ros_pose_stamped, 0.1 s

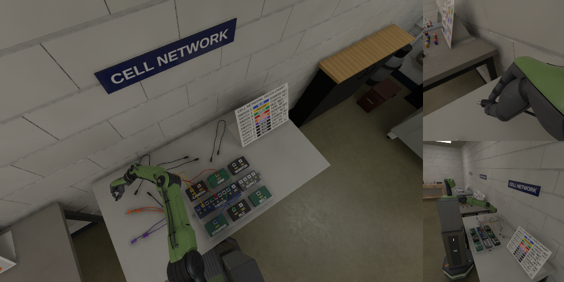R 367 -619 928, 42 57 -70, 82 -58 2, 1, tips 15 35 124, 16 57 125, 6 44 64, -10 42 57. Base. Camera -36 -242 2116, -18 -38 -91, -92 38 2
pose: {position: {x: 0.3668, y: -0.6190, z: 0.9285}, orientation: {x: -0.818, y: -0.426, z: -0.346, w: 0.171}}
gripper: {position: 0.0009}
thumb: {thumb_x: 0.0155, thumb_y: 0.0349, thumb_z: 0.1242}
index: {index_x: 0.0159, index_y: 0.0574, index_z: 0.1254}
middle: {middle_x: 0.0064, middle_y: 0.0443, middle_z: 0.0641}
ring: {ring_x: -0.0099, ring_y: 0.0420, ring_z: 0.0574}
base: {forward: 0.0000, left: 0.0000, turn_left: 0.000}

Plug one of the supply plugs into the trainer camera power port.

pose: {position: {x: 0.3876, y: -0.6210, z: 0.9378}, orientation: {x: -0.816, y: -0.478, z: -0.301, w: 0.123}}
gripper: {position: 0.0000}
thumb: {thumb_x: 0.0159, thumb_y: 0.0426, thumb_z: 0.1226}
index: {index_x: 0.0169, index_y: 0.0497, index_z: 0.1228}
middle: {middle_x: 0.0064, middle_y: 0.0442, middle_z: 0.0639}
ring: {ring_x: -0.0099, ring_y: 0.0412, ring_z: 0.0580}
base: {forward: 0.0001, left: 0.0000, turn_left: 0.000}
